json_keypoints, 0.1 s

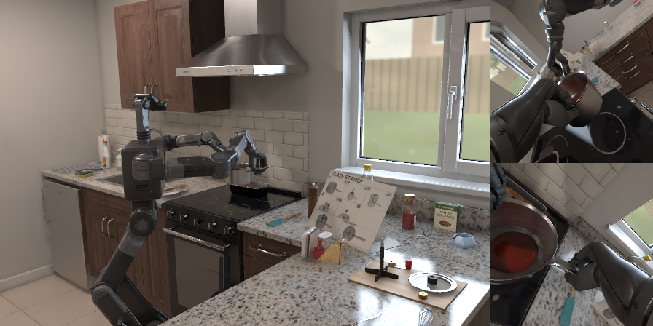R 538 143 235, 0 0 -100, 77 64 0, 0, tips 16 40 123, 21 50 125, 4 47 121, -12 48 122, -28 53 109. L 403 292 239, 22 -26 -94, -60 72 -34, 0, tips 15 -39 124, 21 -52 126, 4 -50 125, -12 -55 121, -27 -61 109. Base. Camera 253 -2187 744, 10 98 -19, 99 -10 -3
{"right": {"points": [537.6, 143.5, 355.1, 530.4, 136.5, 235.1, 545.7, 149.3, 235.1], "thumb": [15.9, 39.6, 122.9], "index": [21.4, 50.3, 124.5], "middle": [4.1, 46.9, 120.9], "ring": [-12.4, 48.4, 121.9], "little": [-28.3, 53.3, 108.6]}, "left": {"points": [376.8, 323.5, 351.5, 397.1, 299.1, 235.3, 409.1, 284.7, 242.1], "thumb": [15.5, -39.2, 123.9], "index": [21.2, -52.1, 126.1], "middle": [3.6, -50.0, 125.4], "ring": [-12.2, -55.4, 120.9], "little": [-27.3, -61.0, 109.1]}, "base": [0.0, 0.0, 0.000]}

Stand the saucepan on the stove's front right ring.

{"right": {"points": [538.6, 140.9, 356.1, 531.2, 134.5, 236.1, 546.5, 147.3, 236.1], "thumb": [18.8, 62.0, 113.7], "index": [18.3, 26.9, 111.8], "middle": [4.2, 46.2, 120.5], "ring": [-12.4, 48.3, 121.9], "little": [-27.1, 51.4, 107.8]}, "left": {"points": [376.7, 322.3, 352.7, 396.9, 297.9, 236.5, 409.1, 283.3, 243.4], "thumb": [15.9, -69.7, 108.8], "index": [19.1, -30.4, 115.3], "middle": [4.7, -40.7, 120.0], "ring": [-12.0, -51.3, 119.1], "little": [-27.8, -59.3, 109.0]}, "base": [-12.8, 9.0, 0.031]}
